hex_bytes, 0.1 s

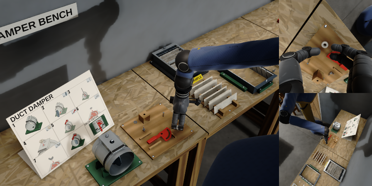R 188 1121 1000, 0 100 0, -20 0 -98, 27, tips 0 -26 159, 15 24 160, -15 24 160. Base. Camera 2086, 0 68 73, 100 0 0

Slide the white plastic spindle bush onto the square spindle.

8077FC874800800800D28800800800800800800800800800800800800
